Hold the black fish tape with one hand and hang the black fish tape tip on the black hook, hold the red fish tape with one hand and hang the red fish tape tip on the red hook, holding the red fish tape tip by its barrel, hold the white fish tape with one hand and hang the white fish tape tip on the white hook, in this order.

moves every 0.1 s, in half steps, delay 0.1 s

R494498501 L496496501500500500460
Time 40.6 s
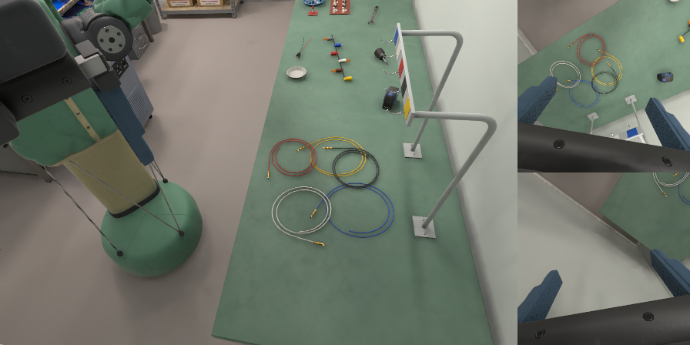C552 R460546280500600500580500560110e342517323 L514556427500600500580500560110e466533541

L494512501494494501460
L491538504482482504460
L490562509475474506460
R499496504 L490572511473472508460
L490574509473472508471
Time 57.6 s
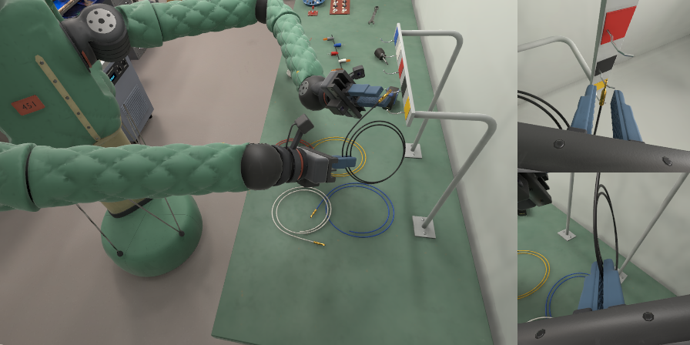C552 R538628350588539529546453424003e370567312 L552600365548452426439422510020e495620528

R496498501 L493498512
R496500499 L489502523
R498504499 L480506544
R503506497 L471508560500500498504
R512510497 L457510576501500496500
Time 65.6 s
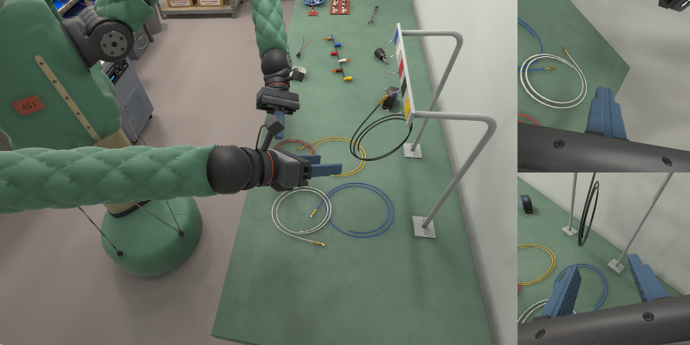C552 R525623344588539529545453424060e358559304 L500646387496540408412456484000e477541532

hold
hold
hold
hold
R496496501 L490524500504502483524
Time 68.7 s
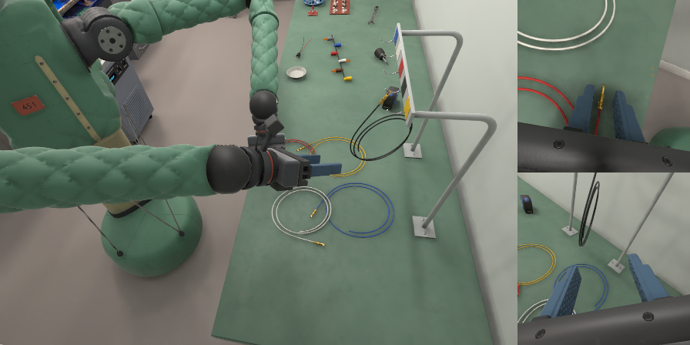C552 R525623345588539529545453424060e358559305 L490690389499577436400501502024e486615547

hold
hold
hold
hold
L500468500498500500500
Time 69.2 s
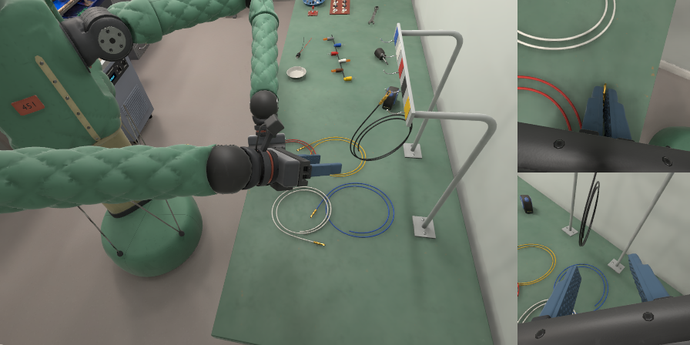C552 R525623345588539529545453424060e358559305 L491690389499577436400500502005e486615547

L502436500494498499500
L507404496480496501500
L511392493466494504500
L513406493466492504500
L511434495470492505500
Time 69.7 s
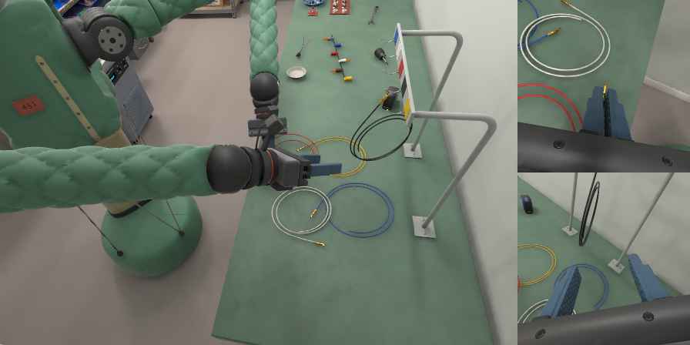C552 R525623345588539529545453424060e358559305 L493671388500565424400499499005e485593548

L507454494474494504500
L507456494474496504500
R498496500 L503456495476496504500e496506509
L504446493472492505500e495522515
L520414491455486511500e493514514
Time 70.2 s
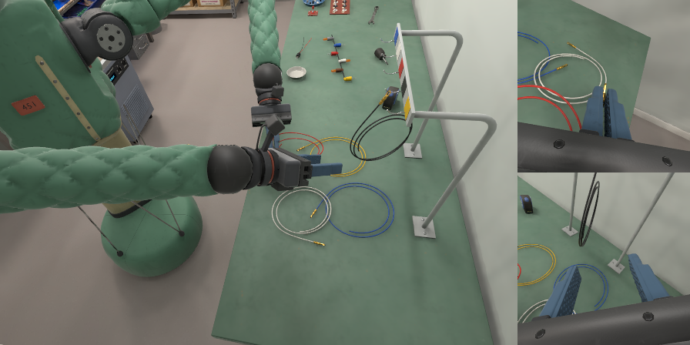C552 R525623345588539529546453424060e359559305 L497658387502545411400494494005e481580550

R497496503 L541384490436480517500e495500505
R495496505501500498500 L558368492427474523500
R492496510502502493500 L560378494428476527500
R488496526508506482500 L568382494429478531500
R481492548514510474500 L575392494432478535500
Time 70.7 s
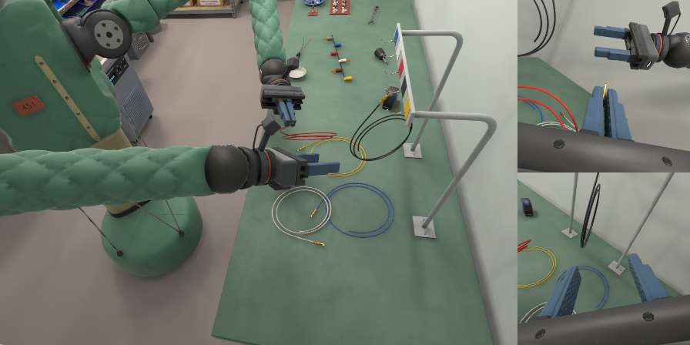C552 R524623346589535528543453423060e358560303 L510629385516493402406469487005e479581554

R469496567522514472500 L583396495434478541500
R462492581527516477500 L590406497435480546500
R457498588534518494500 L596420496441484547500
R458502584535516510500 L596434496447486546500
R464506572530514522500 L582450497461490536500
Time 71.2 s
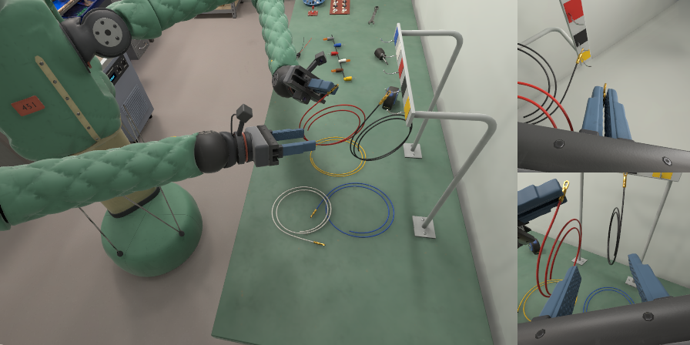C552 R516623365597516520524468408060e356571298 L535605384543453423427431501005e485602549

R473508552522510524500 L561468496477494524500
R484500527511506514500 L532482496488498511500
hold
hold
hold
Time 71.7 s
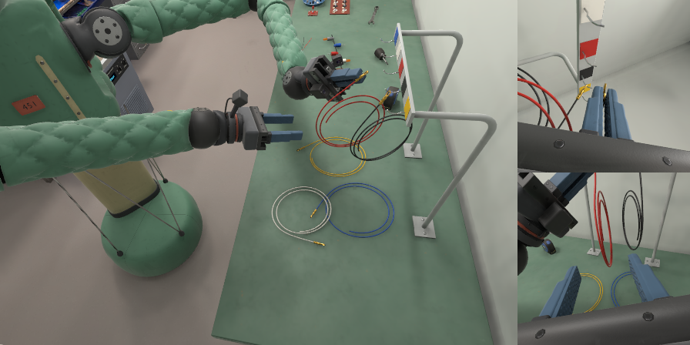C552 R511624375595526517521484404060e359558305 L546600383553449433438422511005e488615542

R496498501500500500500
hold
R497496505
R498496507 L499494502
L499494502
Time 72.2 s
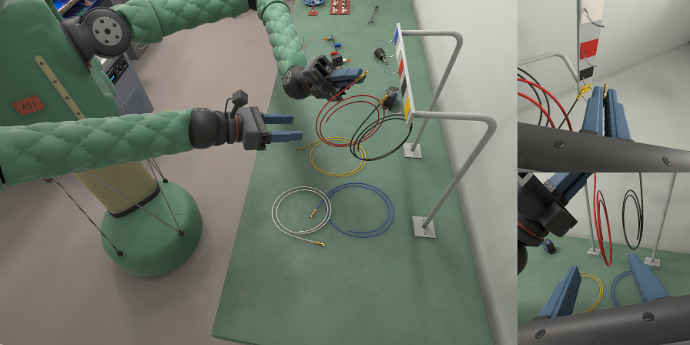C552 R511624375595526517521484404060e359558306 L546600383553449433438422510005e488614543

R499496502
hold
hold
R513502503
R532508507
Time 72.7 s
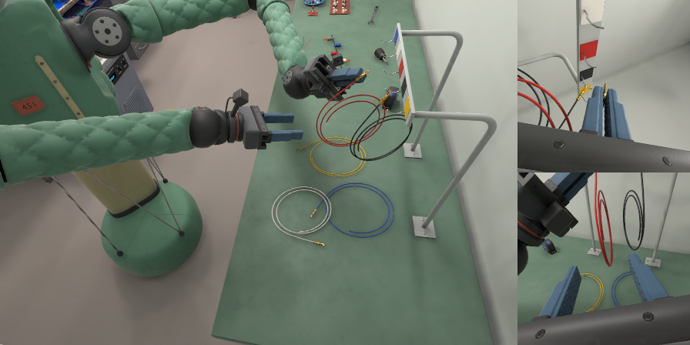C552 R512624375595526517521484404060e359558306 L546599383553449433438422510005e488614543

R552516510
R560518510500500500500
R556516511 L496496501
R541512509
R524504505
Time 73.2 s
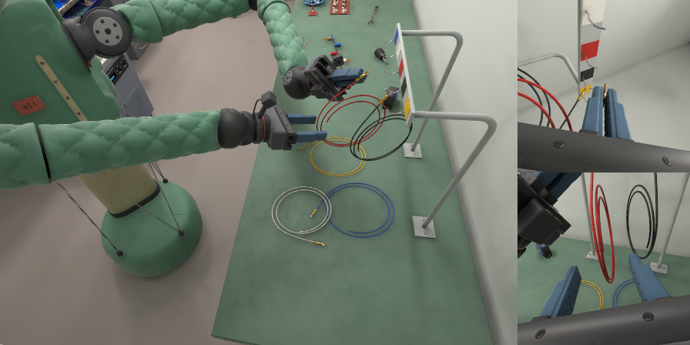C552 R527630378595526517522484404060e369564313 L546600383553449433438422510005e488614543

R509500502
hold
hold
R498496500500500500460
R498496500500500500460
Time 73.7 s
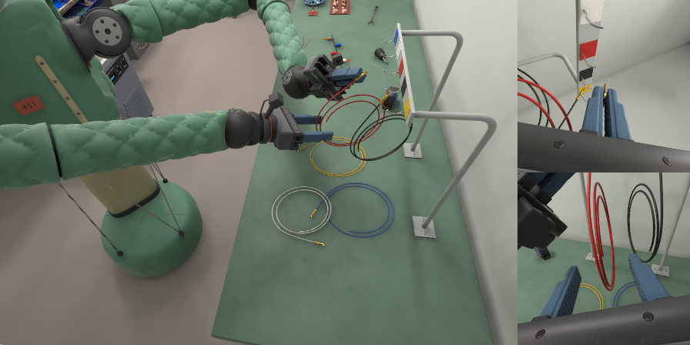C552 R529630378595526517522484404060e372567315 L546599383553449433438422510005e488614543

R498496500500500500460
R496496501500500500465
hold
hold
R498496500
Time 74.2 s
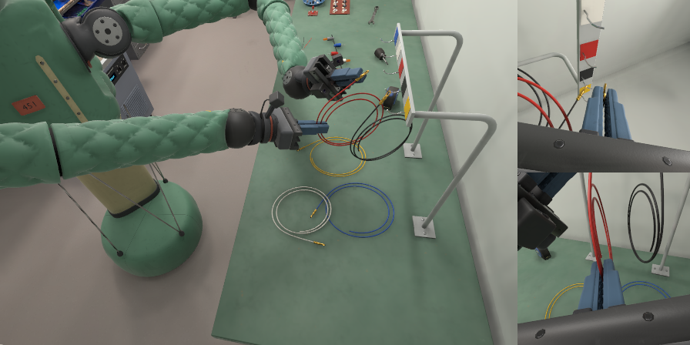C552 R529630378595526517522484404002e372566315 L546600383553449432438422510005e488614543

R506492499 L504492499
R513488495 L514486497
R521486493 L521484495
R523486492 L523486492
R519488495 L519488495
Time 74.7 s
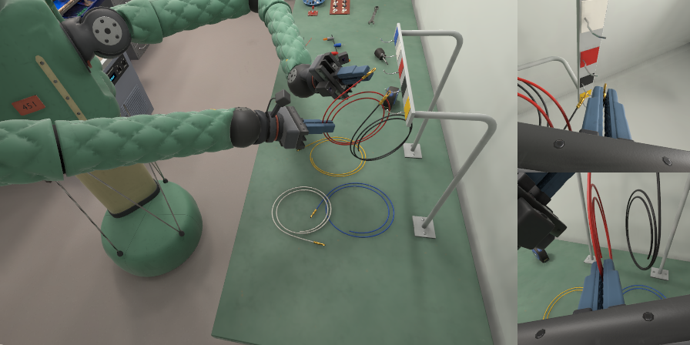C552 R533629377595526517522484404002e374566317 L550598382553449432438422510005e489616542

R514492497 L514492497
R506494499
hold
L496494501
hold
hold
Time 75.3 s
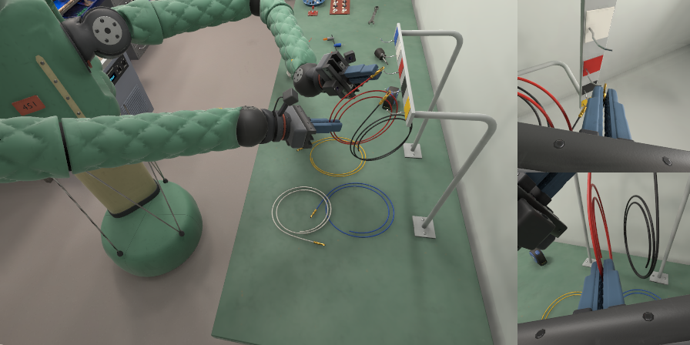C552 R536628377595526517522484404002e375566319 L553597381553449433438422510005e489618540

hold
L498496499
R498496499 L495496497
hold
hold
hold
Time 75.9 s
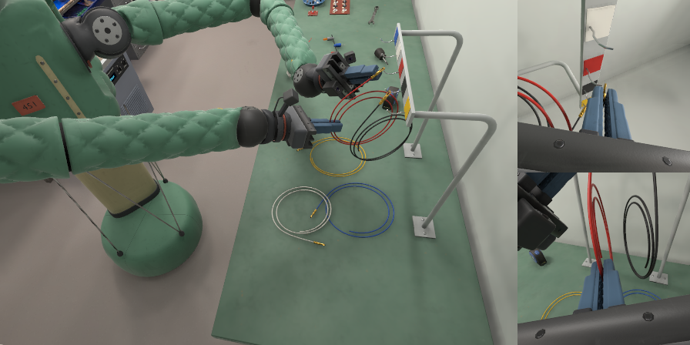C552 R536628376595526517522484404002e375566319 L553597381553449433438422510005e490619540

R499494502 L499494502
R499494504 L499494504
L499494504
R500498500 L499496502
R502500500 L500500500
R502504500 L501504498
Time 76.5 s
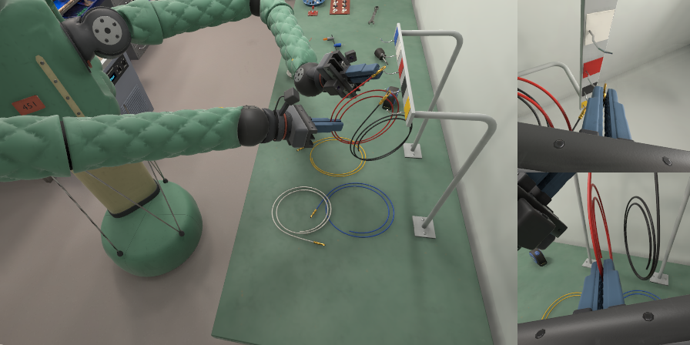C552 R537628377595526517522484404002e376566319 L554597382553449433438422510005e489618540

R504506499 L504506499
R504506499 L502506500
R504504499 L502504500
R504500499 L504500499
R502498500
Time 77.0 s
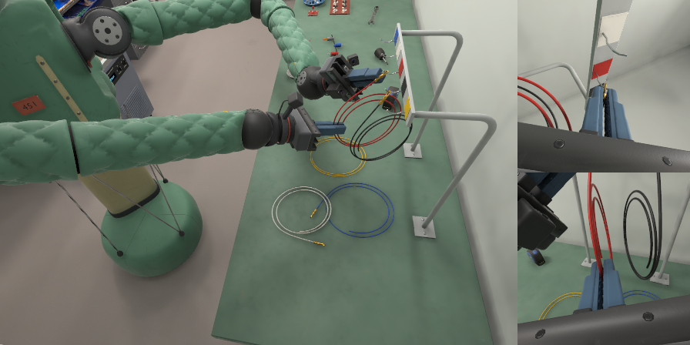C552 R539630376595526517522484404002e377569319 L555599381553449433438422510005e490620539

L498496500
hold
hold
L496496501500500500515
hold
hold
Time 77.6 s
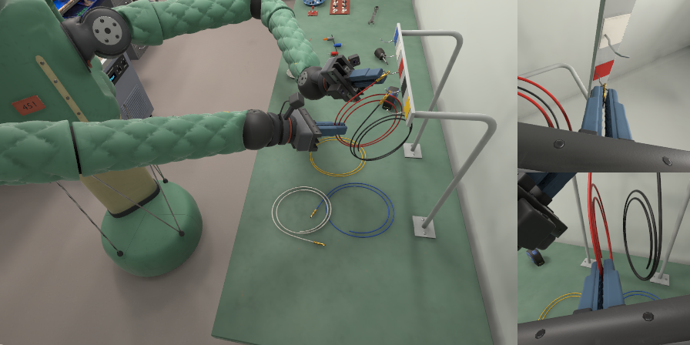C552 R539630376595526517522484404002e377569320 L556600381553449433438422510017e490620539

hold
L493498506
R494498501 L490502517
R496502501 L486504526
R500506502502502500500 L483504533
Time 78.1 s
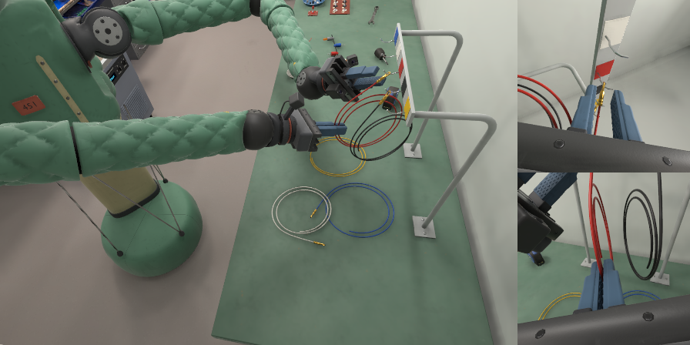C552 R539631376595526517522484404002e377569320 L555601383553449433438422510020e489618541

R509512502502504500500 L483506531500500500504
R519518504504506499500 L483504531
R523518503 L482502527
R517512502504504499500 L481500525
R508504500 L483496525
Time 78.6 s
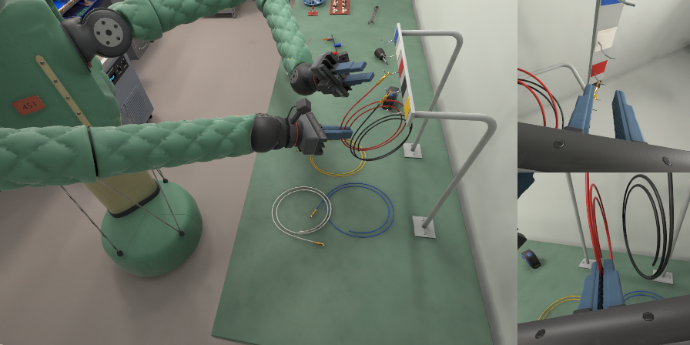C552 R544635377596525515518487403002e381575322 L551603391553449433438422510024e486607547

L481496523
L479498525
L482500527
R496496501500500500538 L483498525
R494496499 L483498525
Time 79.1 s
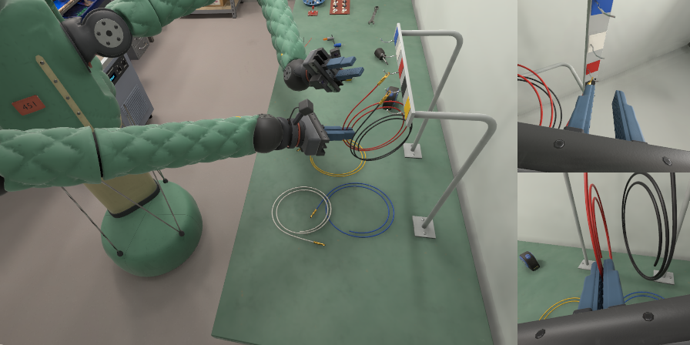C552 R545636377596525514518487402002e382576323 L547603398553449433438422510024e483595551

R479492497 L478506520506500501500
R459484493 L468512514516498500500
R439472488 L456526496529500501500
R425458477 L444544474542502502500
R418444466498498500500 L439560451546504503500
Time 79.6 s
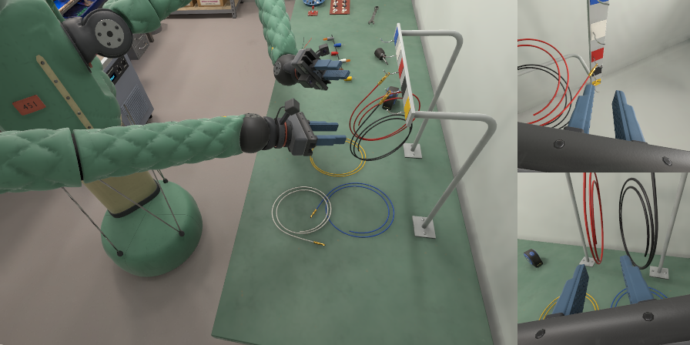C552 R535632375596525514517487402040e377572318 L539609400554461425439421498024e479583554

R422434457498496500500 L443568431540506505500
R425426452498496500500 L447572418534508504500
R426420448496496501500 L450574411528512504500
R429422451 L453572408523514503500
R434430456498496500500 L458568409521512503500
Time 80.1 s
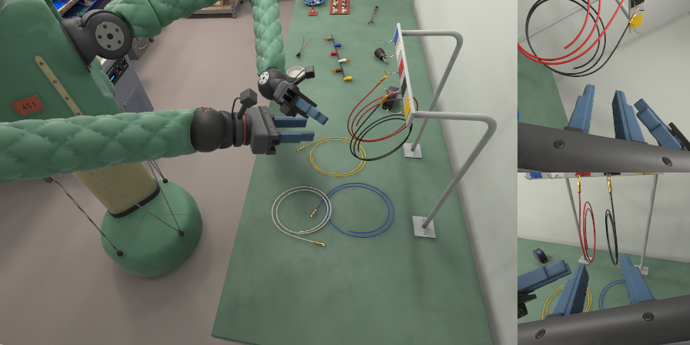C552 R515614362595525516520485403040e357555306 L525628379549489413441423476024e484597549

R447444467 L462568408521512501500
R466464479 L466566407522512499500e519640424
R483480490 L469572407527512500500e516624414
L477574413531508499500e515600410
R498496500 L482578416538502497500e519580401
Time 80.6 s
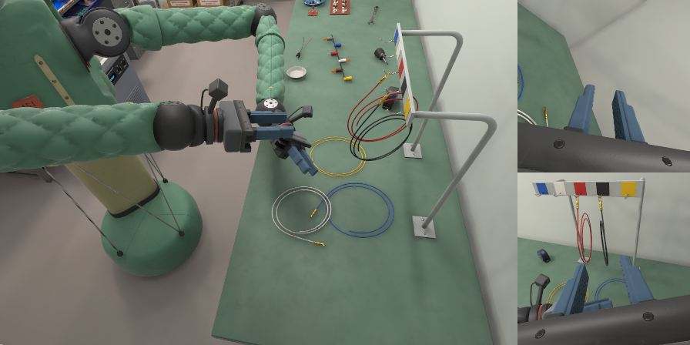C552 R506604356595526517521485403040e344545301 L517648354540509409439428466024e490636533

R496494501 L489576420547496497500e521566388
L498574431557490497500e516566379
R494494501 L503574444567482496500e515556367
L511570458573478497500e517534358
L519560475575472496500
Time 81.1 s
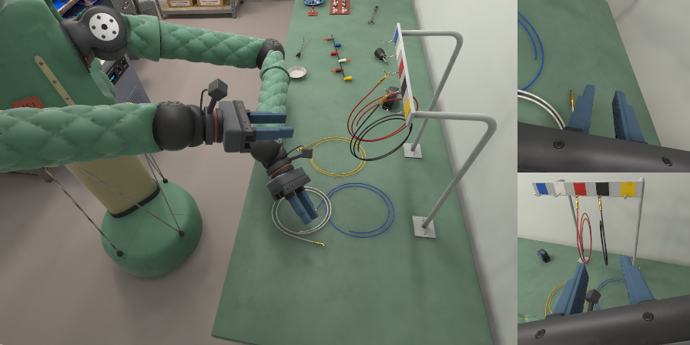C552 R506604356595526517521485403040e343544301 L517669335548550428443455431024e495654504

L520548491571470497500
L518532500559474498500
L515518505545480498500
L508506506524488498500
R497496503
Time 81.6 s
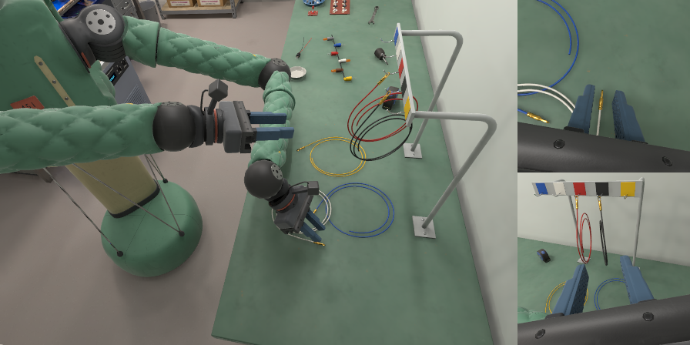C552 R506604356595526517521485403040e344544301 L522680333559576473459499409024e498655474

hold
hold
R498496499498500500519 L499510496500496500500
L496524493500494500500
L496532491500494498500
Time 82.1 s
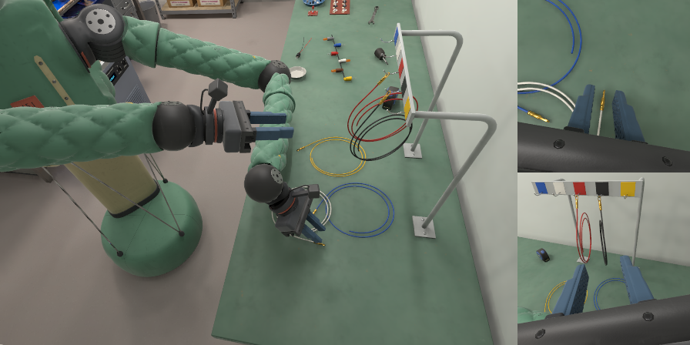C552 R506604356595526517521484404040e344543301 L522682332559577476461500408024e498655471

L497532495498496499500
L497528497
L498518499500498500500
L496508501
R496496501 L496502501500500500476
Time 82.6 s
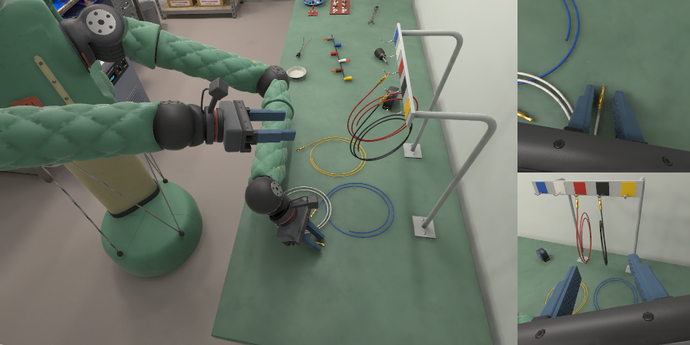C552 R506604356595526517521484404059e344543302 L522690331560576477464500407024e496659469

hold
hold
hold
hold
hold
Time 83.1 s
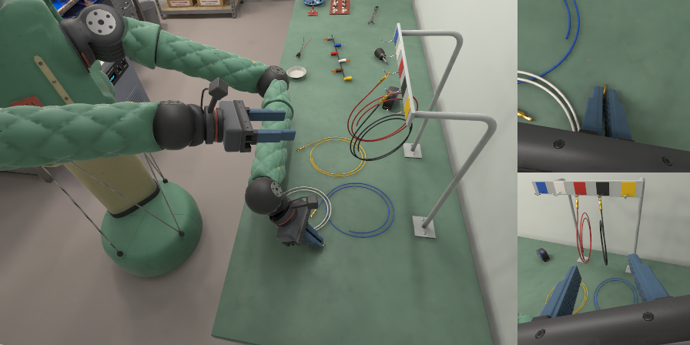C552 R506604356595526517521484404059e344543302 L522690331560576477464500407005e496659470

L496494501
L491476504
L483452508
L472428521497498495500
L463412536491494488500
L463406552480488476500
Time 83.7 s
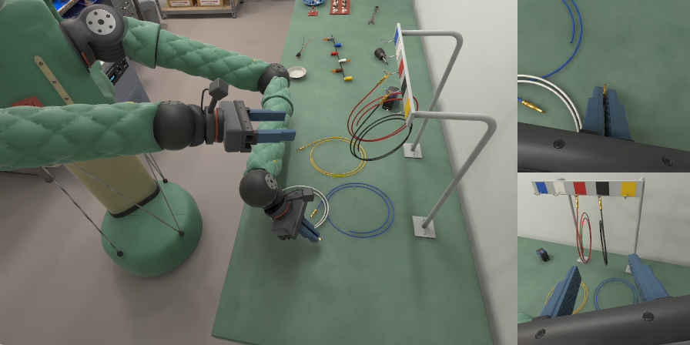C552 R506604356595526517521484404059e344543302 L519682334561575476465499406005e497657471

L468402563469486464500
L480400573456486455500
L489396577448490453500
L499398581442498454500
L507400581441506461500
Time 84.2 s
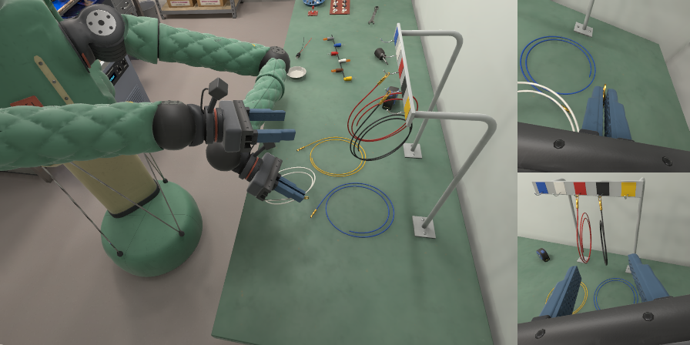C552 R506604356595526517521484404059e344543302 L512656350584542465471479407005e498651490

L514400583441514467500
R497498503 L520402584442520473500
R498500511501500494500 L526406582443526479500
R503506520499500486500e520576473 L534408580444528482500
R508520535497500478500e533612467 L540416575448530488500
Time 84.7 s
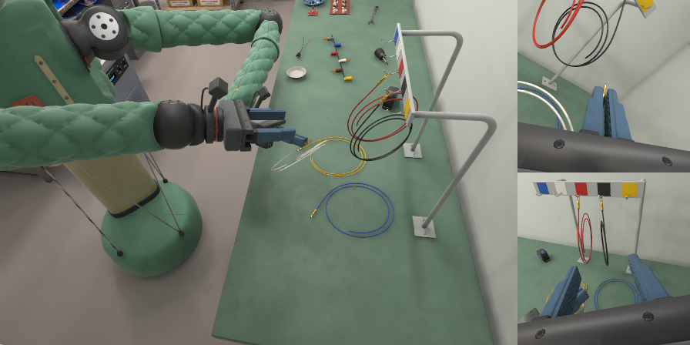C552 R506604357595525517521484404059e344545301 L517631372583493444450445433005e494632527

R513528553495500472500e547636472 L545420569451532493500
R517536570496500476500e557626490 L555422567454534497500
R517540580498500484500e564602511 L562426563455534502500
R516544583500500500500 L572432553459532508500
R514552583502500518500 L582436540461530509500
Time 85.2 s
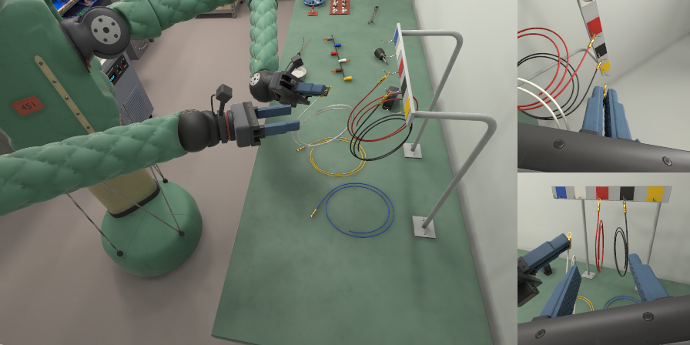C552 R510613372598507516517477404059e354571297 L531610391563461433434427480005e484601550

R512548575504500526500 L581448528469524509500
R510538557505500528500 L565464515479516507500
R503520530503500520500 L538478503489508505500
hold
R493498498
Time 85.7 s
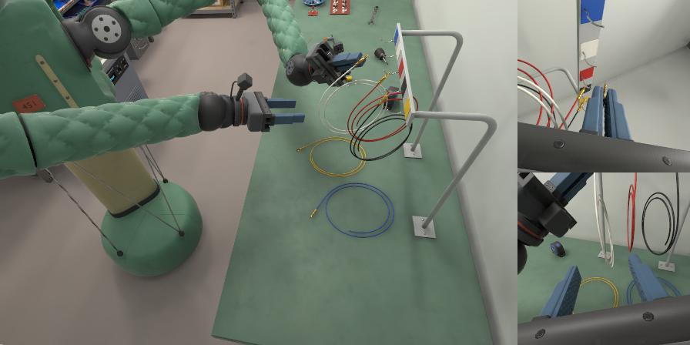C552 R514625389595525517521484404059e366560311 L550599398553448433438422511005e483597552

hold
hold
R499496502 L499496502
R499496504 L499496502
R499496502 L499496502
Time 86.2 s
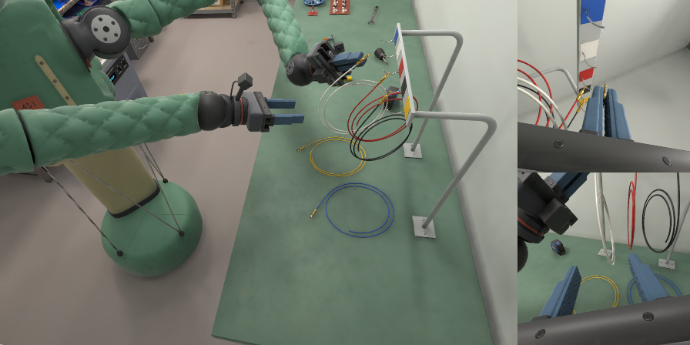C552 R514625389595526517521484404059e366559312 L549599397554449433439422511005e483597552

hold
R498496500
hold
hold
R513502503
